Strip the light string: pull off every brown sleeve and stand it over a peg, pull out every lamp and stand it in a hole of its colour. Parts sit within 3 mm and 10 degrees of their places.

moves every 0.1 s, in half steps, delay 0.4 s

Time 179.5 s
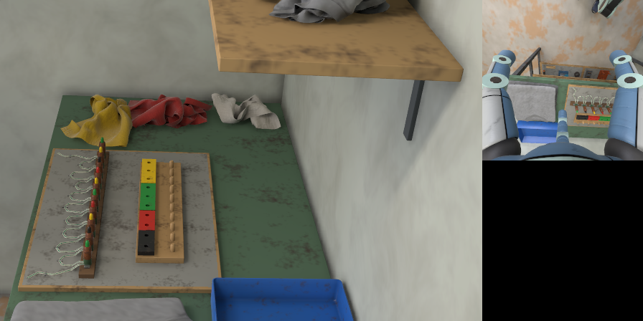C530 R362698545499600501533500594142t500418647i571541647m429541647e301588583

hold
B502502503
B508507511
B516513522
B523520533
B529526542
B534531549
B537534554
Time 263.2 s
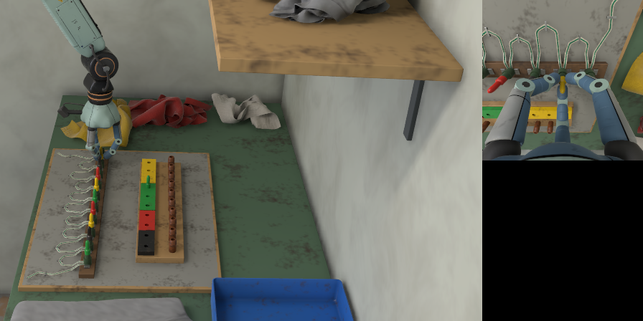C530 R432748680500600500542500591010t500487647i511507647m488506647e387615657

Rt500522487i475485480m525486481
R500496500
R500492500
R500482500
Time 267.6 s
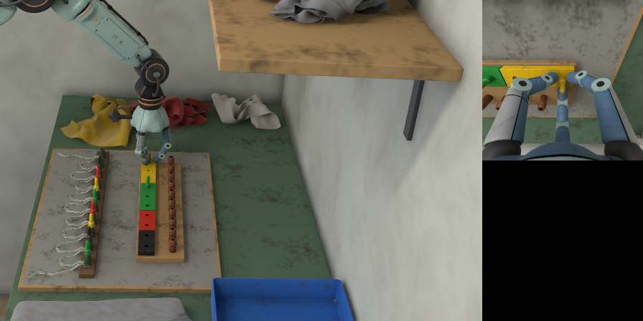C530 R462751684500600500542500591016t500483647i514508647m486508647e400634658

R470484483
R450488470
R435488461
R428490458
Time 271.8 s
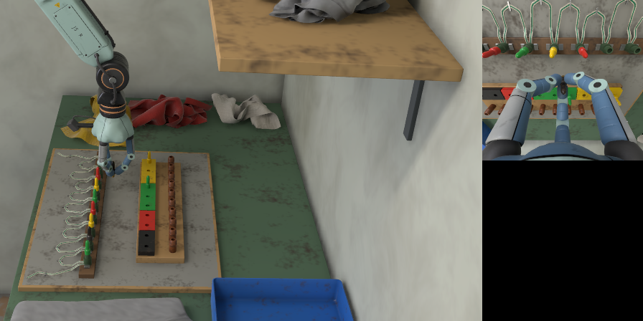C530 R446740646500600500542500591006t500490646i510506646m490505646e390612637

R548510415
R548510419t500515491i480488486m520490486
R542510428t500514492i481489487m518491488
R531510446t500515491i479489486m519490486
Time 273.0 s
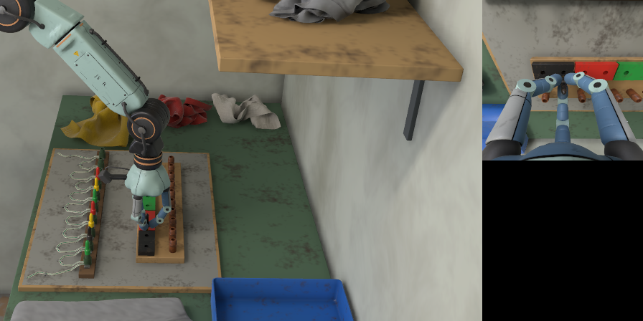C530 R470745605500600500542500591006t500490646i510506646m490506646e402629616

R499522504t500509496i487493492m513494493
R500520502t500508496i488493493m512495493
R502514500m511495494
R502510500
Rt500508496
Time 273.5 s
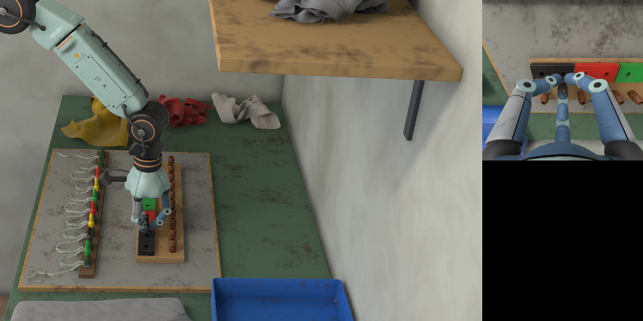C530 R470748605500600500542500591006t500490646i510506647m490506646e403630616

Ri489494494m510495494
hold
hold
Rt500504498i494497497m505498497
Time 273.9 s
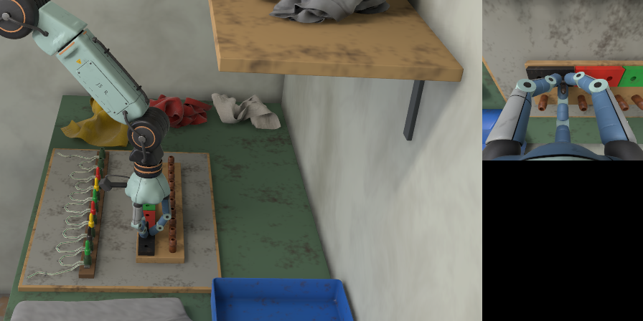C530 R470751605500600500542500591007t500489647i511506647m490506646e404633616

Rt500499500i500499500m501500500
Rt500498500i502501500m498501500
Rt500496500i503502500m497502500
hold
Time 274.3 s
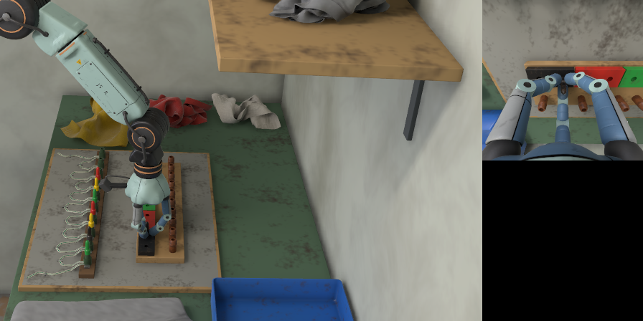C530 R470751605500600500542500591007t500489647i510506647m490506646e404633616

hold
Rt500498500i501500500m499500500
Rt500499500
R500490500t500497500i502501500m498501500
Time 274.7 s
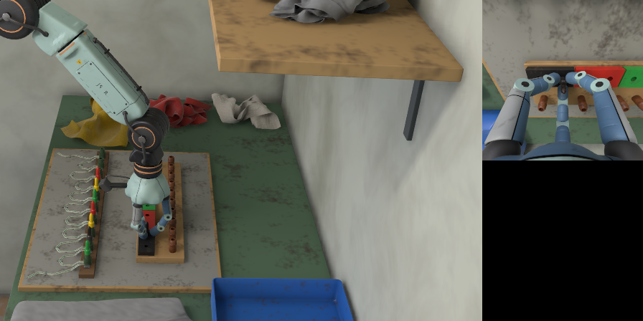C530 R470751605500600500542500591013t500486647i513507647m488508646e404633616

R498474500
R498460500
R500456500
R494466509
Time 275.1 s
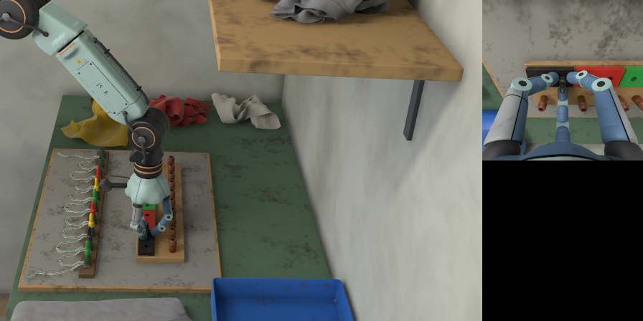C530 R470751605500600500542500591016t500484647i514508647m486508646e404633616

R482478525
R468488547
R455492568
R447494576
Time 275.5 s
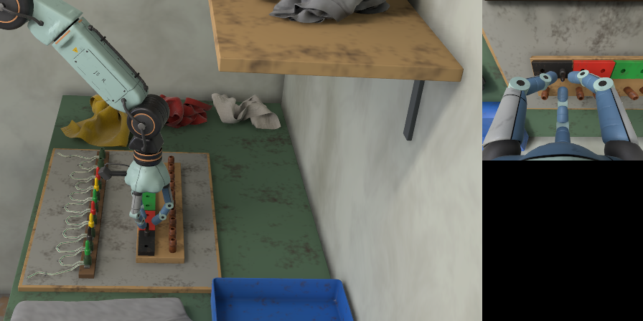C530 R470743605500600500542500591020t500482647i516509647m485509646e402628617

R442494580
R442494580
R444494582
R444494582
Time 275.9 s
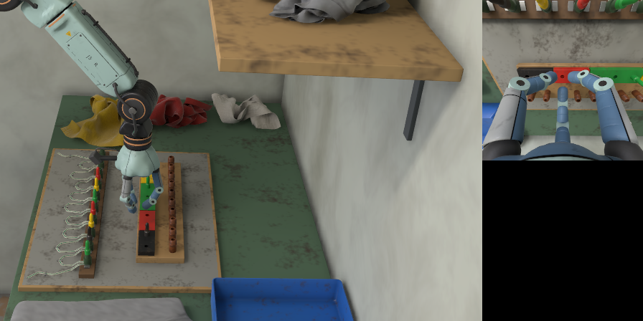C530 R462740617500600500542500591020t500482647i516509647m485509646e398621622

R444494580
R445494578
R450494573
R458500560
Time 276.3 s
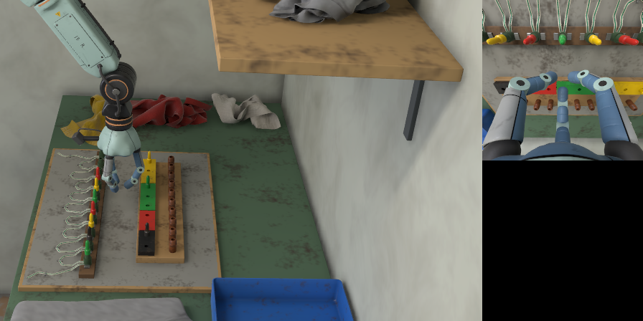C530 R449739634501600500542500591020t500482647i516509647m485509646e391613631

R471506542
R484508524
R494504509
hold
